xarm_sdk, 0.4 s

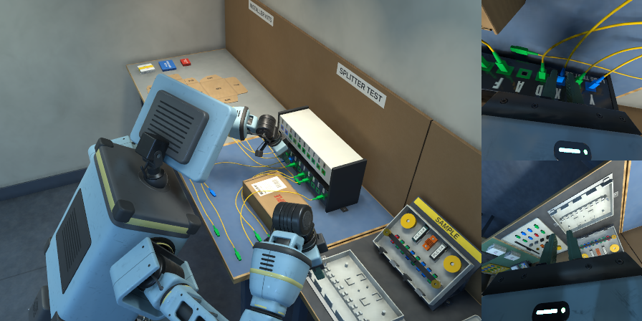R 449 -417 271, 37 -10 -92, 29 96 1, 19. L 732 269 62, 47 1 -88, -1 100 0, 19. Base. Camera -5 -982 1149, 31 73 -61, 92 -39 0
right.set_servo_cartesian([448.9, -417.1, 271.3, 179.3, 22.6, 162.8])
right.set_gripper_position(150)
left.set_servo_cartesian([731.8, 268.5, 62.0, 179.7, 28.0, -179.3])
left.set_gripper_position(144)
base.move(0.0, 0.0, 0.0)

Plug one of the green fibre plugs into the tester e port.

right.set_servo_cartesian([449.0, -417.1, 271.3, 179.3, 22.6, 162.8])
left.set_servo_cartesian([712.6, 276.5, 85.2, 179.7, 28.0, -175.1])
base.move(0.1, 0.0, 0.0)
